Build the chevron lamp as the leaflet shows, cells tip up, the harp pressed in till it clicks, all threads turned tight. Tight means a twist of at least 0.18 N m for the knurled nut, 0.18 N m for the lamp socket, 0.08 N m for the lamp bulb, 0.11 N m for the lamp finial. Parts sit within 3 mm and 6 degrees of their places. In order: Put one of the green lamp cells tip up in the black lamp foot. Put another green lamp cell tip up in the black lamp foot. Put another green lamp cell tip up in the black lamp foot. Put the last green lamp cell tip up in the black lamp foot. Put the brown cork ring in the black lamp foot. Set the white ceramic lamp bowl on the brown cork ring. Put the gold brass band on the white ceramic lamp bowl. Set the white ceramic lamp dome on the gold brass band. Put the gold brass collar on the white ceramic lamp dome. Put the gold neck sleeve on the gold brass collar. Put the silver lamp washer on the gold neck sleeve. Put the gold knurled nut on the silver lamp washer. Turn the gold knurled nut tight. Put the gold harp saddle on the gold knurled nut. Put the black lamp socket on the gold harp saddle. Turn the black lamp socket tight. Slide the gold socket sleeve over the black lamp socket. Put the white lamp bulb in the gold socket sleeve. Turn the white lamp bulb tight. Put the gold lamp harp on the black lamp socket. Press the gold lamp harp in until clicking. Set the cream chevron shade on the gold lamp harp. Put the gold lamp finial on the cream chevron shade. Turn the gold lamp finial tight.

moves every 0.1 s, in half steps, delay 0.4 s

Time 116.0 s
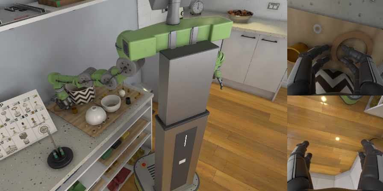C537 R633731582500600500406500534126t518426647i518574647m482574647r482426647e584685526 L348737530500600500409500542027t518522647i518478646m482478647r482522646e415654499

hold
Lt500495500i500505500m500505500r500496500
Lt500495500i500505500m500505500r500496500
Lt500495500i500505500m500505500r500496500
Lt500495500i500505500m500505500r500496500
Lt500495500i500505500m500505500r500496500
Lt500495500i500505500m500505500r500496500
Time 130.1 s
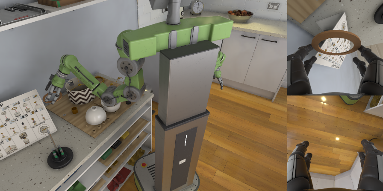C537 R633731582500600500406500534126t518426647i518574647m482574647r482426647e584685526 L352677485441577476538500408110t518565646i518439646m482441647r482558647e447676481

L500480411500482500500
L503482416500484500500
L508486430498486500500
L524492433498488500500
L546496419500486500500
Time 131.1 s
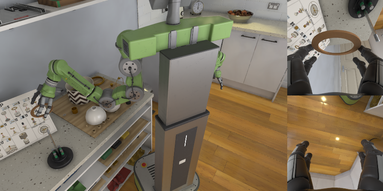C537 R633731582500600500406500534126t518426647i518574647m482574647r482426647e584685526 L358670444449577461561501421110t518565646i518439646m482441647r482558647e448675468

L511550457
L503576481
L501590494
L502598498
L502598500
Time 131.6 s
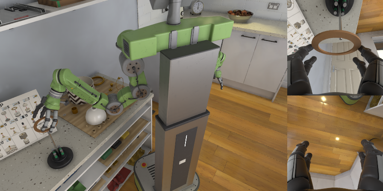C537 R633731582500600500406500534126t518426647i518574647m482574647r482426647e584685526 L371673422452577458567501426110t518565646i518439646m482441647r482558647e455680462

L502598500
L500596500
L500584500
L502566500
L502542502
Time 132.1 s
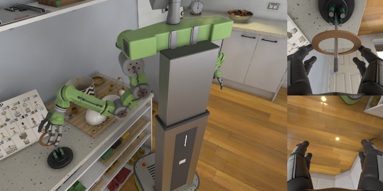C537 R633731582500600500406500534126t518426647i518574647m482574647r482426647e584685526 L371698420453577457567500426110t518565646i518439646m482441647r482558647e465690465

L502520500
L500504500
hold
hold
hold
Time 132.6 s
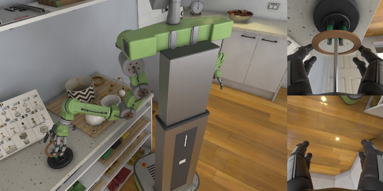C537 R633731582500600500406500534126t518426647i518574647m482574647r482426647e584685526 L371715420453577457567500426110t518565646i518439646m482441647r482558647e470693467

L502516498
L502534498
L502546500
L500546500
L500544500
L500536500
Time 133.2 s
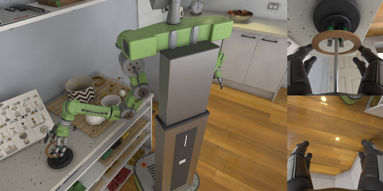C537 R633731582500600500406500534126t518426647i518574647m482574647r482426647e584685526 L371718420453577457567500426110t518565646i518439646m482441647r482558647e471694467

L502526500500500500500
L502518500
L500514500
L500512500t500499500i500502501
Li500501500
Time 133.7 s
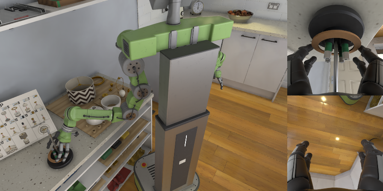C537 R633731582500600500406500534126t518426647i518574647m482574647r482426647e584685526 L371728420453577457567500426110t518565646i518439646m482441647r482558647e474695468

Lt500501500i500499500
L500500498i500499500m500498500r500502500
Lt500502500i500498500m500497500r500503500
Lt500503500i500497500m500496500r500504500
Lt500505500i500493500m500493500r500509500
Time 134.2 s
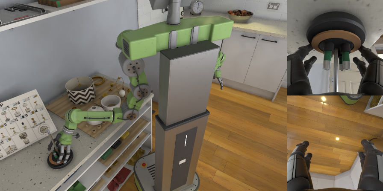C537 R633731582500600500406500534126t518426647i518574647m482574647r482426647e584685526 L371732420453577457567500426111t518565646i518438646m482441647r482558647e474696468

Lt500506500i500491500m500491500r500511500
Lt500503500i500494500
Lm500496500
hold
hold
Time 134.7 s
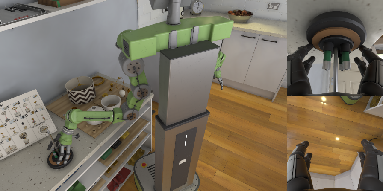C537 R633731582500600500406500534126t518426647i518574647m482574647r482426647e584685526 L371732420453577457567500426122t518571646i518432646m482434647r482566647e474696468

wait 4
L500500500
hold
hold
L512480510
L523460524
L519452539501500504500
L507456550501500508500
L497464551501498508500
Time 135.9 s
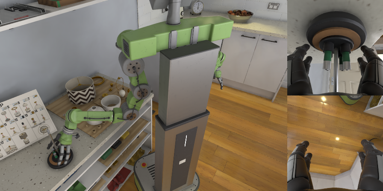C537 R633731582500600500406500534126t518426647i518574647m482574647r482426647e584685526 L372730421453577457567500426126t518572646i518428646m482428647r482572647e475695468

L489472551503498506500
L472466560503500506500
L456458573503500508500t500495501i500504501m500502500r500498500
L436456583503500506500t500490501i500510501m500507500r500492500
L422458587503500504500t500487500i500513500m500511499r500489500
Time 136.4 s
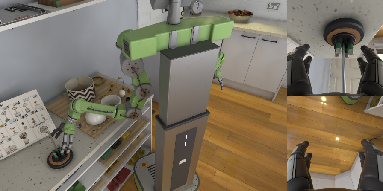C537 R633731582500600500406500534126t518426647i518574647m482574647r482426647e584685526 L374720433449575457568504427126t518572646i518428646m482428647r482572647e478695469

L416458586i500511500m500510500r500489500
L423462579504500501500t500494499i500511499m500510499r500489499
L440464564505500503500t500496500i500512500m500511500r500489500
L464464551t500496500i500512500m500511500r500489500
L488456545505500503500t500494500i500513500m500512500r500488500
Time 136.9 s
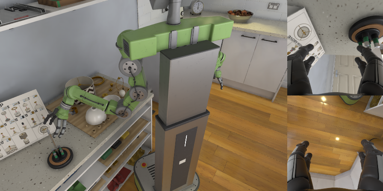C537 R633731582500600500406500534126t518426647i518574647m482574647r482426647e584685526 L356709455446573458568508427102t518559647i518441647m482439647r482561647e461691472

L502446546505500503500t500492500i500512500m500511500r500488500
L513444550507500503500t500491500i500512500m500511500r500488500
L520448555508498501500t500491500i500512500m500512500r500488500
L526462552508498501500t500491500i500512500m500512500r500488500
L529476550508498499500t500492500i500512500m500512500r500488500
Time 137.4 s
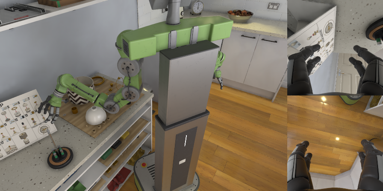C537 R633731582500600500406500534126t518426647i518574647m482574647r482426647e584685526 L348698470445573460568512428076t518551647i518459646m482455647r482543647e449686478

L539488556511498494500t500489500i500506500m500512500r500488500
L546492565513498494500t500488500i500505500m500506500r500495500
L545496559513498494500t500488500i500504500m500506500r500495500
L539498550511498492500t500494500i500501500m500502500r500498500
L544504555512498488500t500497499i500508498m500509498r500492498
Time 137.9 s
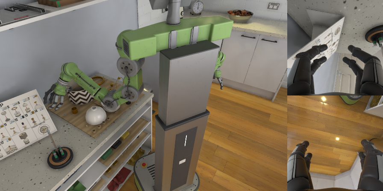C537 R633731582500600500406500534126t518426647i518574647m482574647r482426647e584685526 L355689485446577465569517430045t518536647i518475647m482473647r482526647e449683482

L555508569516498485500t500498500i500501500m500502500r500499500
L565508582518498485500i500501500m500502500r500499500
L568510585520498484500t500495499i500504499m500505499r500495499
L560510575518498485500t500497500i500499500m500498500r500502500
L549508558514498487500t500498499i500503499m500502499r500498499
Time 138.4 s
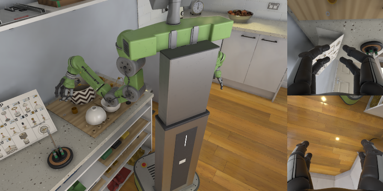C537 R633731582500600500406500534126t518426647i518574647m482574647r482426647e584685526 L368690502453584474572520433028t518525646i518481646m482481646r482518646e452681486

L543512549512498488500t500500501i500497501m500496501r500504501
L543514549512498486500i500497501
L548516552511498484500
L552520554513498483500
L550522542512498486500
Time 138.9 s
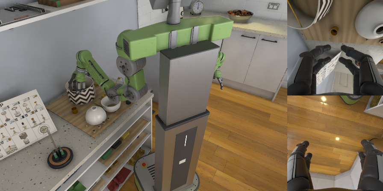C537 R633732582500600500406500534126t518426647i518574647m482574647r482426647e584685526 L383693520463592485575520437023t518521646i518482646m482482646r482518646e456678490

L551522525508500486500
L570528508507500484500
L594534493507498484500
L611536476507498484500
Re500502500 L618538465505498485500e578496425
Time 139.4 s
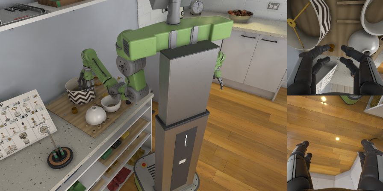C537 R633732582500600500406500534126t518426647i518574647m482574647r482426647e584685526 L396698533476597493579515440026t518521647i518479647m482479647r482521647e459675491

L617540461503498485500e572502426
L582528471502500487500e546508451
L534514486
hold
hold
